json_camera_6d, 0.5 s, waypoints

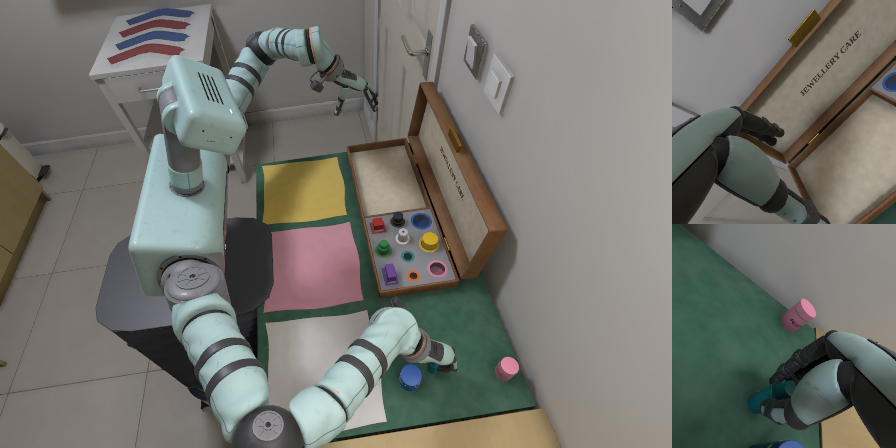R 212 297 816, 7 60 80, 98 13 -18, 14, tips 13 25 104, 17 52 106, 3 52 105. L 52 -299 998, 7 60 80, -99 15 -3, 81, tips 13 10 103, 18 -89 104, 3 -90 105. Base. Camera 883, -7 -60 -80
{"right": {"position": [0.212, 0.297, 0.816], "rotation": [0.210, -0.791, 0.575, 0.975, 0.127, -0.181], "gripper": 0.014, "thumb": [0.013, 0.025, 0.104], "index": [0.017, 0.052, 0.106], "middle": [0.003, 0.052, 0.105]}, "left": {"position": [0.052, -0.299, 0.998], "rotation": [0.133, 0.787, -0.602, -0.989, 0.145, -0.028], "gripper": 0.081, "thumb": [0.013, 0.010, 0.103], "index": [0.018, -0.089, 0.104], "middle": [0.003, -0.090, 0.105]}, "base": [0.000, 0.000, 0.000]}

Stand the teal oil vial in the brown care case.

{"right": {"position": [0.210, 0.282, 0.799], "rotation": [0.210, -0.791, 0.575, 0.975, 0.128, -0.181], "gripper": 0.000, "thumb": [0.014, 0.037, 0.101], "index": [0.017, 0.042, 0.103], "middle": [0.003, 0.048, 0.104]}, "left": {"position": [0.052, -0.299, 0.998], "rotation": [0.133, 0.787, -0.602, -0.989, 0.146, -0.027], "gripper": 0.081, "thumb": [0.013, 0.010, 0.103], "index": [0.018, -0.089, 0.104], "middle": [0.003, -0.090, 0.105]}, "base": [0.000, 0.000, 0.000]}
